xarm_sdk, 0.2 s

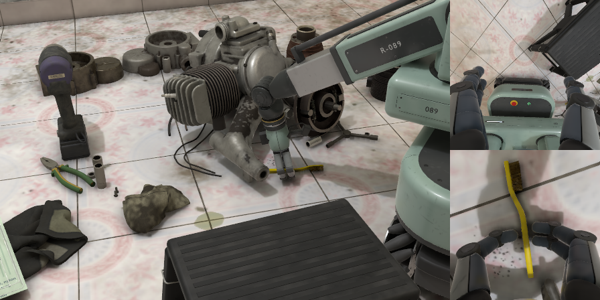R 12 -566 2, -12 21 -97, 87 50 0, 20, tips 0 -19 129, 12 18 130, -12 18 130. L 529 -7 525, 0 0 -100, 0 -100 0, 126, tips 0 75 145, 12 -74 147, -12 -74 147. Camera 1155 -11 895, -70 -46 -54, -53 85 -3
right.set_servo_cartesian([11.9, -565.8, 2.1, 179.9, -14.0, 120.0])
right.set_gripper_position(136)
right.move_thumb(0.0, -19.4, 129.4)
right.move_index(11.5, 18.1, 130.5)
right.move_middle(-11.5, 17.5, 129.7)
left.set_servo_cartesian([529.1, -6.8, 525.1, -180.0, -0.2, 0.0])
left.set_gripper_position(850)
left.move_thumb(0.0, 75.2, 145.4)
left.move_index(11.5, -74.1, 146.5)
left.move_middle(-11.5, -74.1, 146.5)

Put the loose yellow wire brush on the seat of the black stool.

right.set_servo_cartesian([11.8, -565.9, 2.1, 180.0, -14.1, 120.0])
right.move_thumb(0.0, -18.7, 129.0)
right.move_index(11.5, 18.2, 130.1)
right.move_middle(-11.5, 18.4, 131.4)
left.set_servo_cartesian([529.3, -7.0, 525.2, -180.0, -0.2, 0.0])
